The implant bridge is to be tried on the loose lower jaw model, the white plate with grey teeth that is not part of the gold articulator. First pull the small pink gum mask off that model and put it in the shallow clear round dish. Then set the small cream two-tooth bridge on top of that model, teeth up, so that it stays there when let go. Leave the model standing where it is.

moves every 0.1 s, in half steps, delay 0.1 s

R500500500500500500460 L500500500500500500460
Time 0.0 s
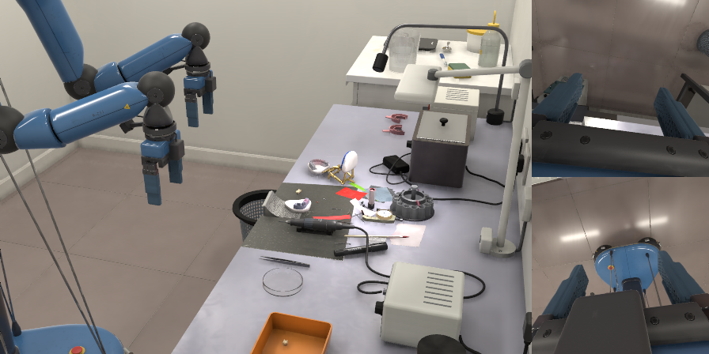C527 R445664551500600500469500405094e367622543 L454665661500600500531500595094e379631646

R507496505501502498460 L507498498498498499460
R520492510502506494460 L517496496498494499460
R541484522502510490500 L534492489496486500500
R564474535503516482460 L556488483492478499460
R581466546506520479460 L572482478490472498460
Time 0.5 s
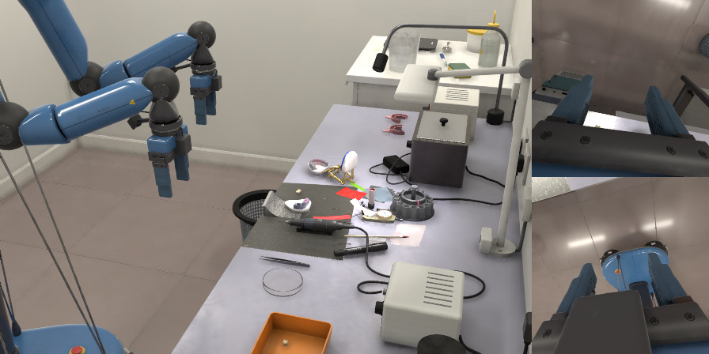C527 R451661555506600501463503407063e369621544 L459664659500600497523503597061e383630646

R587460552508524478460 L580478475487470500464
R586452556512524475460 L579474472485468501500
R582448559514524475500 L575468471485468501500
R580446560516522476500 L574464468487468501500
R575442561516522476500 L570462467487468501500
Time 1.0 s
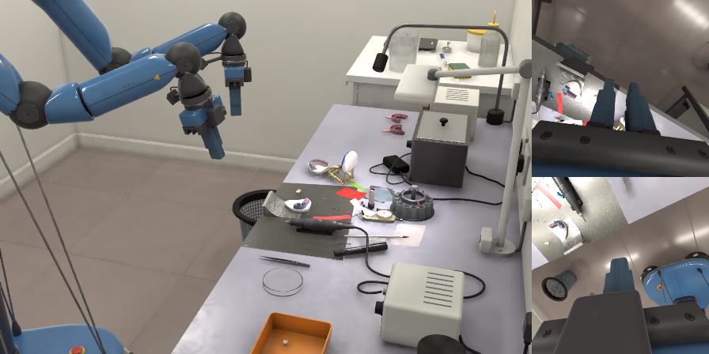C527 R475649570528596506446522419000e381612550 L481657652502599485493515599018e402621648

R571438561517522477500 L566458467486468503500
R567436566519520479500 L564454466487468506500
R564432567520520480500 L561452463486468508500
R560428568523520479500 L557450462485470507500
R556426566525518479500 L553446462485470507500
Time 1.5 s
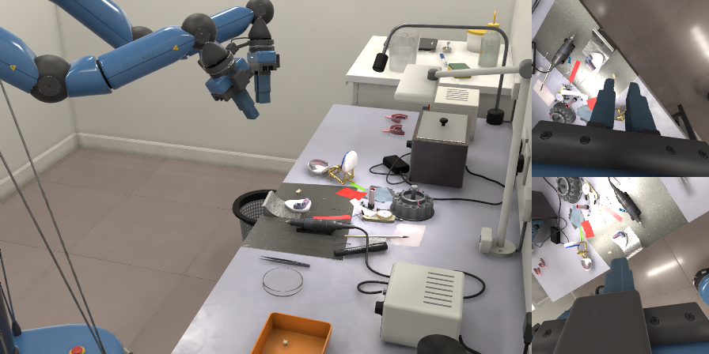C527 R494632588549586514438546437000e390601557 L499645642502596473463526589018e419608648

R551424568526518482500 L548444463486470510500
R547422567526518482500 L545442461488470510500
R543420568526516482500 L543440461488470510500
R537420565527514485500 L539438459485470511500
R531424561526512486500 L536436460486470514500
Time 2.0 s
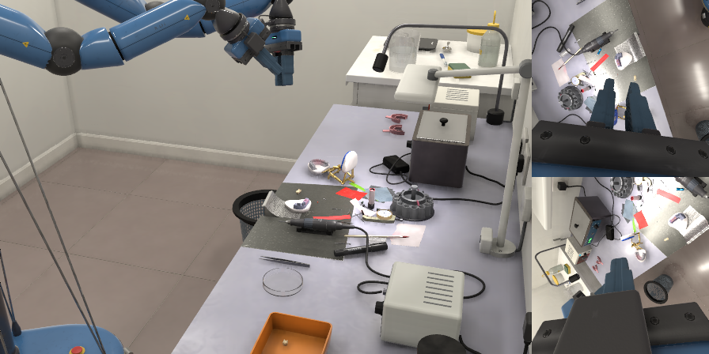C527 R508611606565572524439569461000e396589565 L512629631502592461436531570018e432592647

R523440547521508491500 L533434459486472514500
R514460531515506493500 L529432457486472514500
R506478517 L524430458487472517500
L522430459487472517500
R500496500 L517432461487474517500
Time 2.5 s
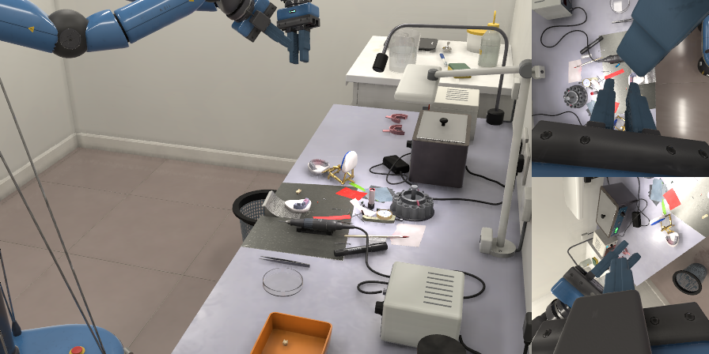C527 R513599616571563530442577476000e399581569 L521610619501587450415527546018e441574645

L513438464488476515500
L511450472491482512500
L504468482495490509500
L504482491496494505500
hold
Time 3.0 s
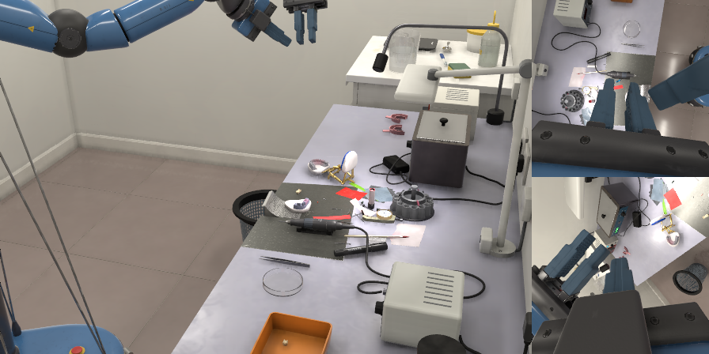C527 R513599616572563530442577475000e399580569 L524597611500582443406519528018e445559643

hold
hold
hold
R498500499 L498502499
R498506499e500508500 L498506499e500510500
R500512500e500516500 L498512499e500516500
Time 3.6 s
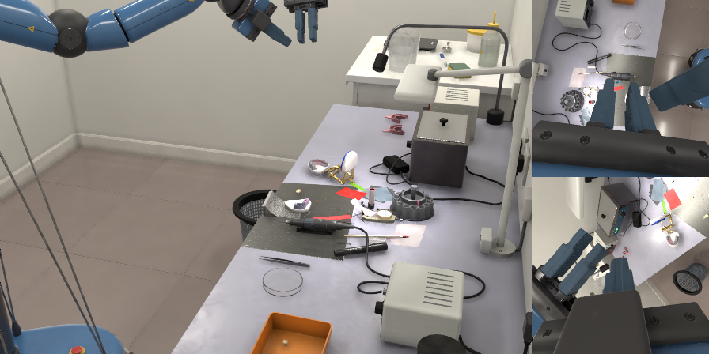C527 R513599616571563530442577475000e399581569 L524597611500582443406519527018e445560643

R500518500e500522500 L500518500e500522500
R500524500e500526500 L500524500e500526500
R500530500e498532499 L500530500e500530500
R500536500e498538499 L500536500e500538500
R500542500e500544500 L499542502e500544500
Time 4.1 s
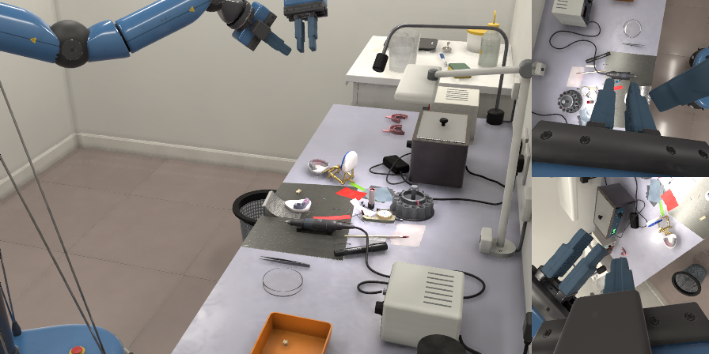C527 R513605616572563530442577475000e399587569 L524603611500582443406519528018e445566643

R500546500e498546499 L499548502e500548500
R500552500e498548499 L500552500e498548499
R498556499e496550499 L498554499e498548499
R498546499e498546499 L498546499e498544499
R500540500e500542500 L500542500e500542500
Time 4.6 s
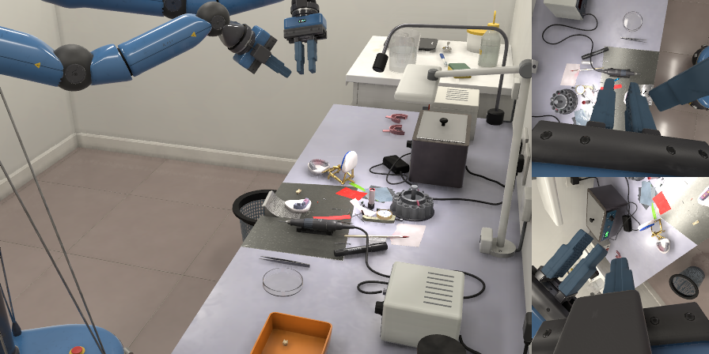C527 R513619616572563530442577475000e398600569 L524617611500582443406519528018e444579643

R498540499e500544500 L500540500e500542500
R498544499e498546499 L498542499e500546500
R500544500e498544499 L498544499e500546500
R500544500e500544500 L500544500e500544500
R500542500e500544500 L500542500e500542500
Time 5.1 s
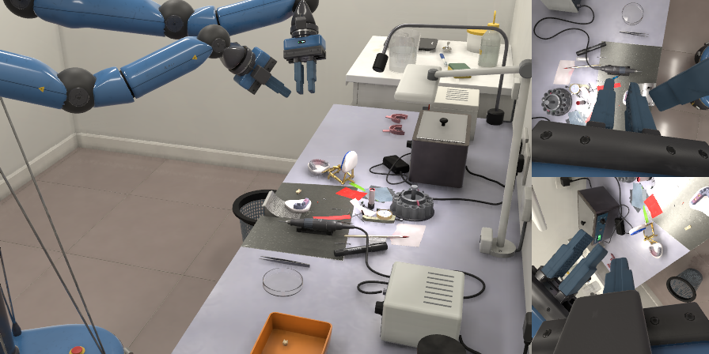C527 R513631616572563530442577475000e398612569 L524630611500582443406519528018e444592643

R500544500e498544499 L498542499e500544500
R498540499e500544500 L498540499e500544500
R498540499e500544500 L500542500e500544500
R500544500e500544500 L500544500e500544500
R500546500e500544500 L500544500e500544500
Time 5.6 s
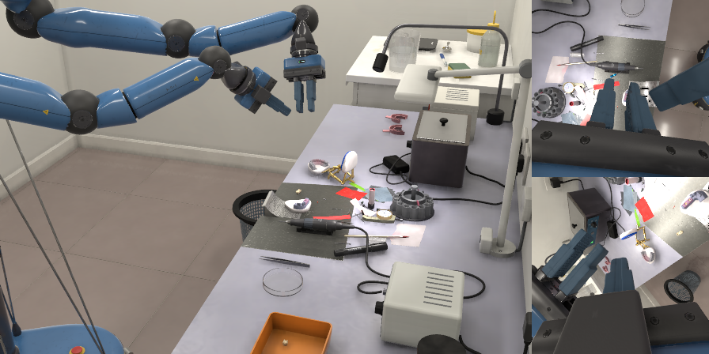C527 R513645616571563530442577475000e398627569 L524643611500582443406519527018e444606643

R500544500e498546499 L500544500e500546500
R497540501e500544500 L499542502e500544500
R497540501e500544500 L497542501e500544500
R500544500e498544499 L498542499e500544500
R500546500e500544500 L498544499e500544500
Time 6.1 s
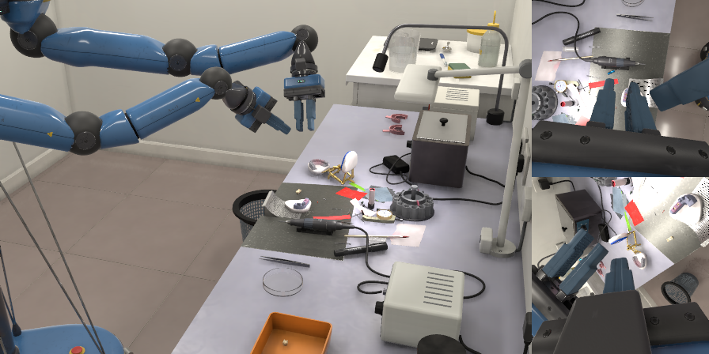C527 R513657616572563530442577475000e398639569 L524656611500582443406519528018e444619643

R500540500e500542500 L500540500e500542500
R500540500e500544500 L500540500e500542500
R500544500e498546499 L500544500e500544500
R498544499e498546499 L498544499e500546500
R498540499e498544499 L500542500e500544500
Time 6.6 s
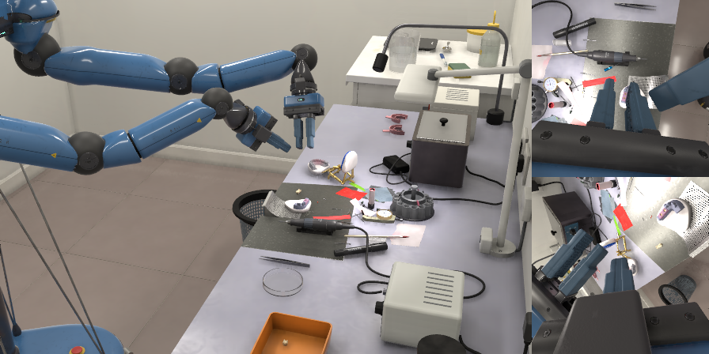C527 R513668616572563530442578475000e398649569 L524667611500582443406519528018e444628643

R500542500e500544500 L500542500e500542500
R500544500e500544500 L500542500e500544500
R500544500e498546499 L498544499e500546500
R500542500e500544500 L498542499e500544500
R500544500e498544499 L500544500e500544500
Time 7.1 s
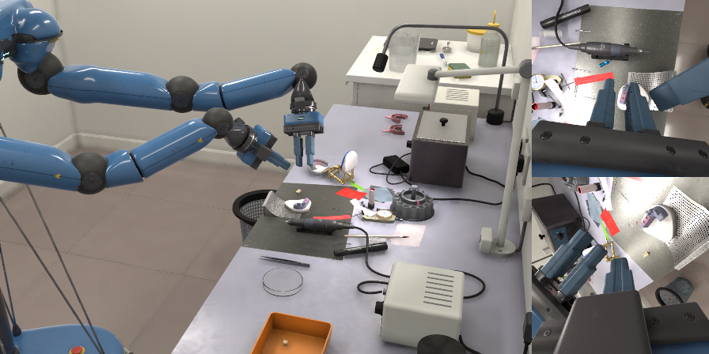C527 R513682616572563530442578475000e398664569 L524680611500582443406519528018e444643643

R498544499e498546499 L500544500e500544500
R498542499e498544499 L500544500e500544500
R500538500e500542500 L500540500e500542500
R500534500e500540500 L500534500e500540500
R500530500e500538500 L498528499e500538500
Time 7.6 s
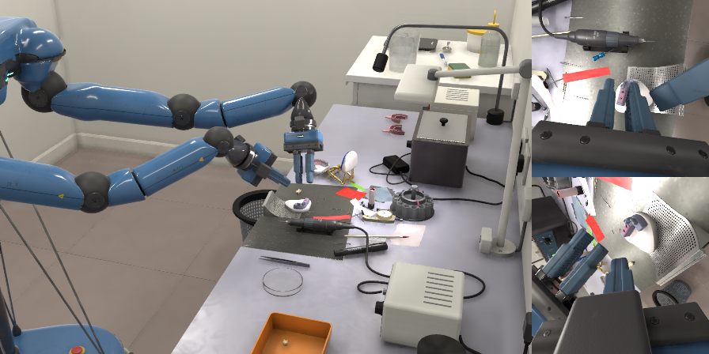C527 R513693616572563530442578475000e398674569 L524691611500582443406519527018e444653643

R500522500e500528500 L498522499e500528500
R500514500e500516500 L500514500e498514499
R498508499 L500508500
hold
hold
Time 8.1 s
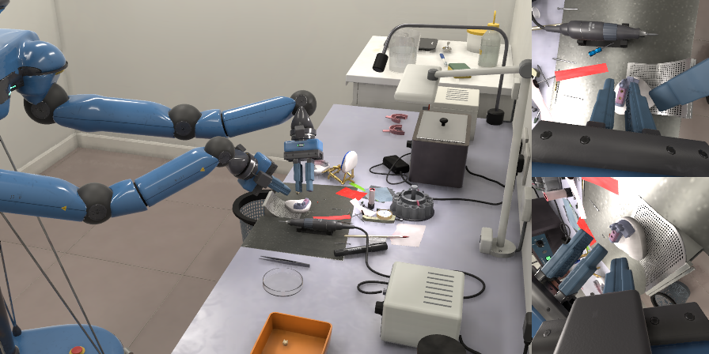C527 R513698616571563530442577475000e399680569 L524697611500582443406519528018e445659643

hold
R502502501 L499502502
R504510501 L497508501
R507520503501502498500 L496516500500502500500
R512526502 L498524499
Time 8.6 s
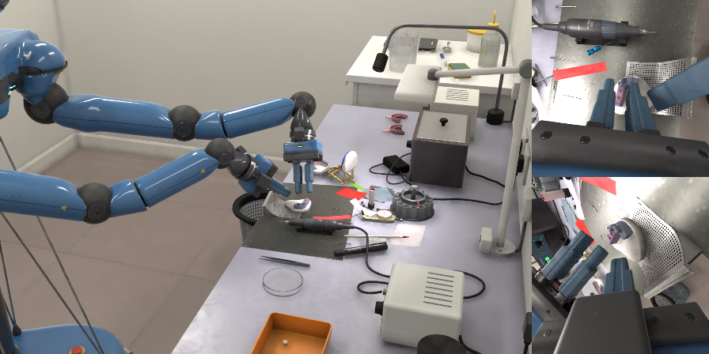C527 R514700616572563530442578476000e399680569 L523698611500582443406519528018e444660643

R512524502 L503526499
R506518500 L503522499
R502514501 L500512500
L500504500
L500502500
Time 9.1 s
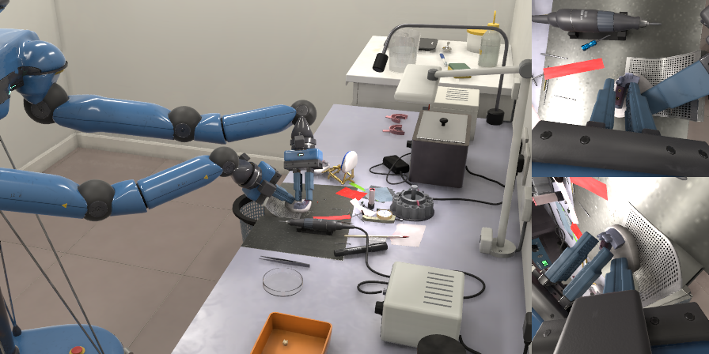C527 R516705616572562529442578476000e400678570 L524703611499582443406519528018e444660643

hold
hold
hold
L500500500500500500497
hold
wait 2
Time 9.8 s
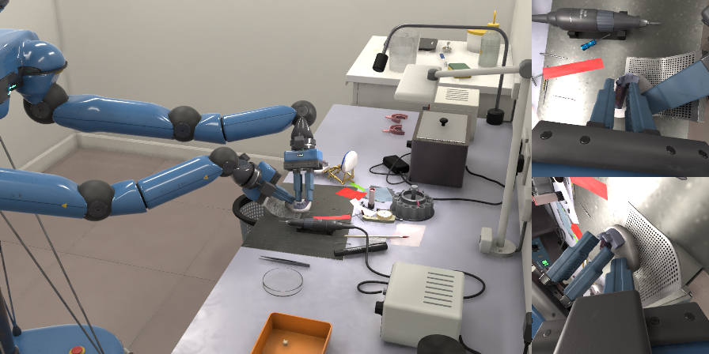C527 R516705616573562529442578476000e400678570 L524704611499582443406519528016e444660643

L500500500500500500497
hold
L500502500500500500497
hold
L500500500
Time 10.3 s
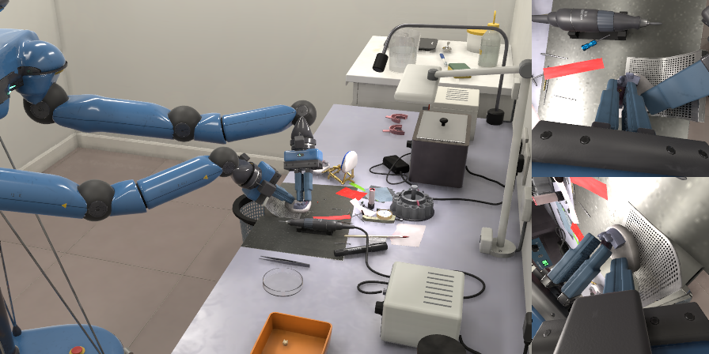C527 R516705616573562529442578476000e400678570 L524703611500582443406519528011e444660643

L500498500
L500492500500500500497
L500484500
L500478500
L500478500
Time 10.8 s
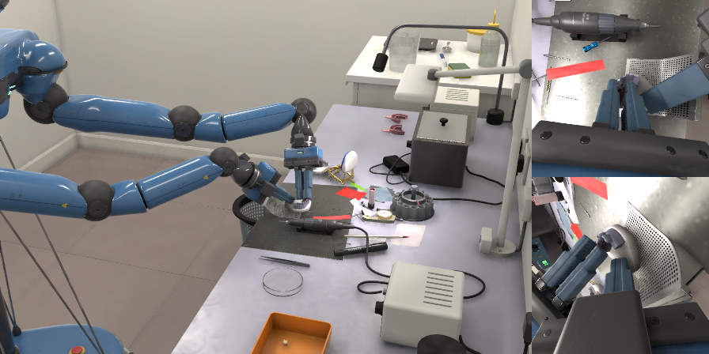C527 R516705616573562529442578476000e399678570 L524701611500582443406519528011e444660643

L500480500
L500488500
L500496500
hold
hold
R493494497
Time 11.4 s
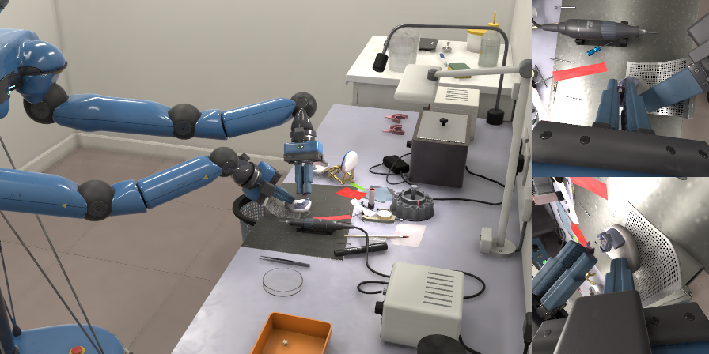C527 R516705616573562530442578476000e400678570 L524698611500582443406519528010e445659643

R486482491 L501498498
R481466471500504500500 L498494489500498500500
R476454450500506500500 L494488472501496503500
R478456428500508500500 L489480444500492504500
R483462410500510500500 L485476420500488504500
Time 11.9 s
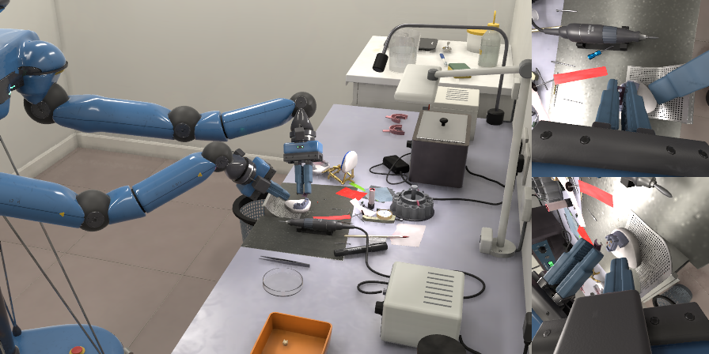C527 R511697608573562527442578478000e397687565 L523696607500582443405518526010e444661639

R482472401502512501500 L480484405500486504500
R481480399501514503500 L479492396500482506500
R481484399499516502500 L479498396499482508500
R479486398498516499500 L480500394499482508500
R475488396498514499500 L480500394500482506500
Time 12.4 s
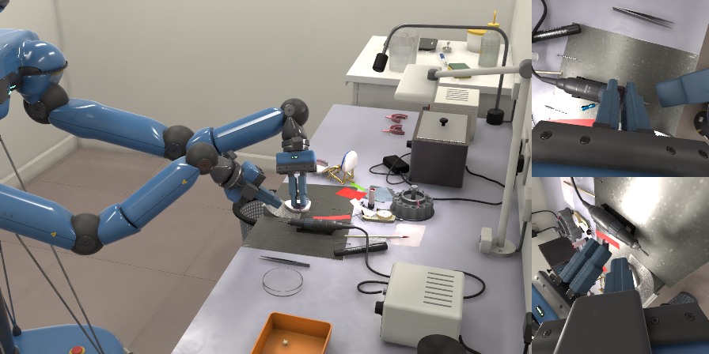C527 R506690581576563518439578486000e394696554 L518693579504583444401512511010e440670624

R475488396500514500500 L480498394500482506500
R472488398500516500500 L480500394500484506500
R470488399500516500500 L480500394500484506500
R469486401499516502500 L479502396499482508500
R467488400499516502500 L481508399500480506500
